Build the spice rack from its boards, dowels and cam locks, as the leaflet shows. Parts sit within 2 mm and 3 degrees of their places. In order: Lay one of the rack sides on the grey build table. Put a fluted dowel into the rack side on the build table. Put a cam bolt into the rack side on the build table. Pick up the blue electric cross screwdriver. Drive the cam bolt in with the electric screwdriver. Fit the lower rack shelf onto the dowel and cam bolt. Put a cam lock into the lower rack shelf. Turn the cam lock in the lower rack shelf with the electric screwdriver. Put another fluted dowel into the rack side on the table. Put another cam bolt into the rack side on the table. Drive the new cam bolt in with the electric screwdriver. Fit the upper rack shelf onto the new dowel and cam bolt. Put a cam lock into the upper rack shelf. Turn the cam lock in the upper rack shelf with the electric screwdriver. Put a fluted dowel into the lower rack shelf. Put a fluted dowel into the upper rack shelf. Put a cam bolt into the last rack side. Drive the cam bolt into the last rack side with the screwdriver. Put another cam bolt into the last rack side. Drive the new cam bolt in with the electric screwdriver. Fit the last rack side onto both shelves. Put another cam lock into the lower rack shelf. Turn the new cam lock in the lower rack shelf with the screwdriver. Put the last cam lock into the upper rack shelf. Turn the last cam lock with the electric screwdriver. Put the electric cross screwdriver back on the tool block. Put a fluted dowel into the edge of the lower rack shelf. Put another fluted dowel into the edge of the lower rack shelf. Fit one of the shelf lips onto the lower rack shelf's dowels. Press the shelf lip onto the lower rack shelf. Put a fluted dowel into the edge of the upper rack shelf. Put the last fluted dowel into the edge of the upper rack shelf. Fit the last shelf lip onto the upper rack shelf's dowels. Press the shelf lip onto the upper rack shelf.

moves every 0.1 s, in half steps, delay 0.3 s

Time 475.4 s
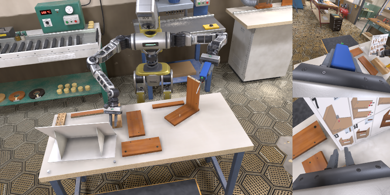C538 R422777537490585449403503523020e392702621 L573697555456541420413500548042e626692663

R375502529500534502500
R378500533500532502500
R379500541498532502500e475492532
R380502547499534504500
R382500550499534504500
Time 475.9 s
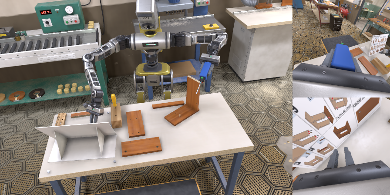C538 R386777542473586456416501554020e383702630 L573697555456541420413500548042e626692663

R387500556499532504500
R395500556497528505500
R407500555497524505500
R426500546498520502500
R447500534500516502500
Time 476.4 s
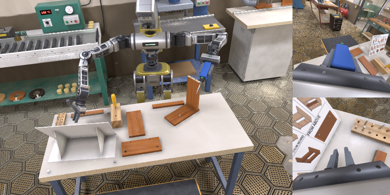C538 R356777554459584465435500576020e376701640 L573697555456541420413500548042e626691663

R472500518
hold
hold
hold
hold
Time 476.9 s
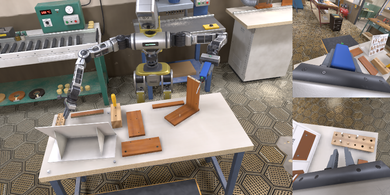C538 R335777566451583473451500587020e373701646 L573697555456541420413500548042e626691663

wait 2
R482502491
R462508479
R454516475
R454522475
R471528482
R489534494
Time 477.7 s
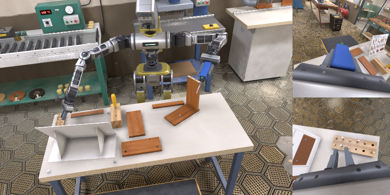C538 R331778564451583473451500587020e375703643 L573697555456541420413500548042e626691663

R496530499
R498522500
R500512500
hold
hold
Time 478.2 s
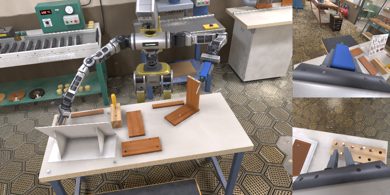C538 R325786560451583473451499587020e383711633 L573697555456541420413500548042e626691663

R502500500498500500480
hold
hold
hold
R498496500
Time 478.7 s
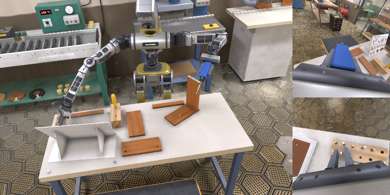C538 R325788560451582472451500587005e384712633 L573697555456541420413500548042e626691663

R498476500
R502454502
R511430506e464442530
R522416511e462434540
R542414522e460446557
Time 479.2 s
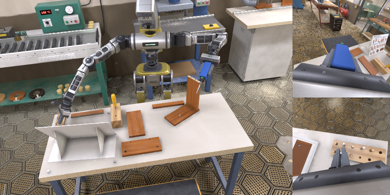C538 R325784560451582472451500587005e382711634 L573697554456541420413500548042e626691663

R563418531
R576440535
R578464537
R566480533
R550486523
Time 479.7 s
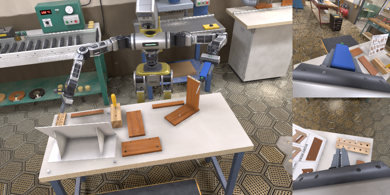C538 R336762566451582471451500587005e372696648 L573697555456541420413500548042e626692663

R528494512
hold
hold
hold
hold
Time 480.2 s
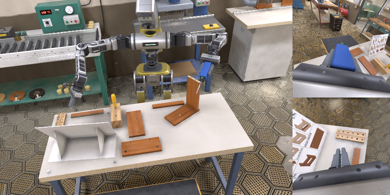C538 R349757572451582472451500587005e369694657 L573697555456541420413500548042e626691663

hold
hold
R502502500
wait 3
B499500504
B497500516
B495500533
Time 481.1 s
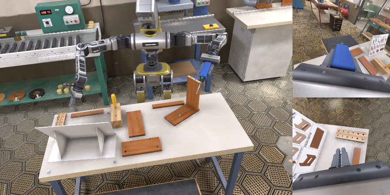C538 R350758572451582472451500587005e369694657 L573697555456541420413500548042e626691663

R502498500 L504498503 B493500548
B492499558
R502498500 B491499564
R500500500 L500498502 B490500564
B491500559
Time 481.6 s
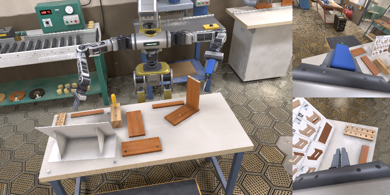C538 R361758561454582467443500582005e372694647 L585697564463541416408500540042e627691677

B493499549
L496498497 B495499536
R496502499 B497500519
hold
R498500502 L498500498
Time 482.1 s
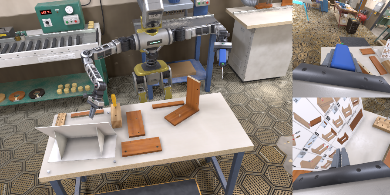C538 R391757539461582458427500568005e384694624 L610697591482541410402500520042e626692712

L496498497
hold
hold
hold
hold
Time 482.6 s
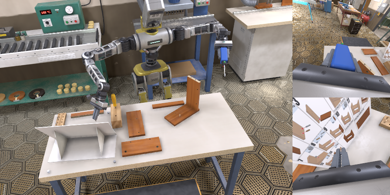C538 R398758535464582457424500564005e386694622 L613697597486541410401500515042e625691716

R523502505502492500500
R552506513502482498500
R579508521504472499500
R597512524504466499500
R612516530504462499500
R621516535506458499500
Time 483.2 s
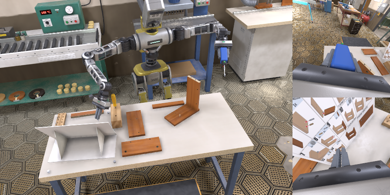C538 R402758536466583456421500561005e386694621 L613697597486541410401500515042e625691716

R623518538506456499500e519500475
R623520538504456499500e525498470
R621520539502456498500
R620522543502456498500
R619522545503456496500
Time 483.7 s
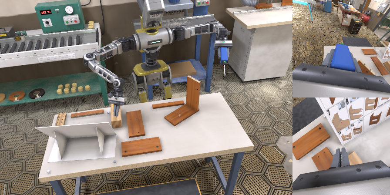C538 R431762544483585450404498529005e390695617 L613697597486541410401500515042e625691716

R619524545503456496500
R619524545500456498500
R619524547498456498500e557514461
R618526551498456498500e563516462
R616528551498458498500e567520465
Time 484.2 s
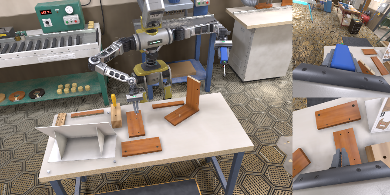C538 R468769557508587451402499483005e400698608 L613697597486541410401500515042e625692716

R614530552497458495500e570522470
R612530552497458495500
R606528551496462497500
R595526546496466497500
R576522538497472495500
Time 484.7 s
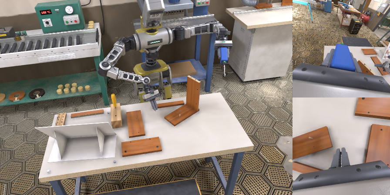C538 R501776571529585457417500444005e418703597 L613697597486541410401500515042e625691716

R555516530496478497500
R527508516
R507502504
R500500500500500498500
hold
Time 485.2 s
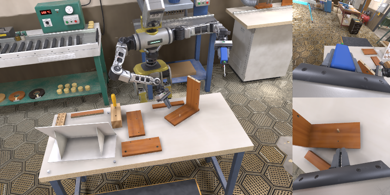C538 R525783583543583465437500422005e435709594 L613697597486541410401500515042e625691717

hold
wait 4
R498498500
hold
hold
hold
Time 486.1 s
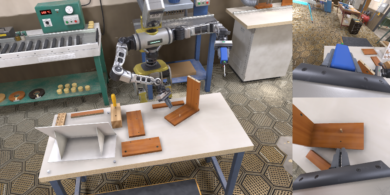C538 R526783583544583465438500421005e436709594 L613697597486541410401500515042e625691717

R515502487
R532504472
R539502469
R534504472
R525506479
R515508489
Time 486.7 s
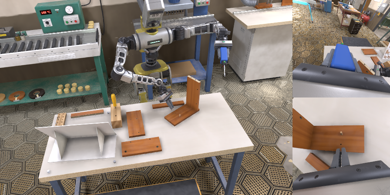C538 R529784580544583465438500421005e439709593 L613697597486541410401500515042e625691717

R505510495
R500510498
hold
R498502500
R500502500
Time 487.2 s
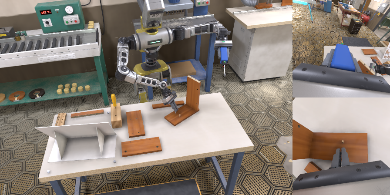C538 R535786575544583465438500421005e445710593 L613697597486541410401500515042e625691717

R502502500
hold
R502504502
R500504502
R498504502
hold
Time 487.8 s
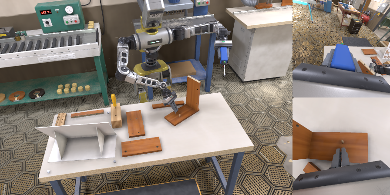C538 R535786575544583465438500421005e446710593 L613697597486541410401500515042e625691717

R498506500
R500508500
hold
hold
hold
hold
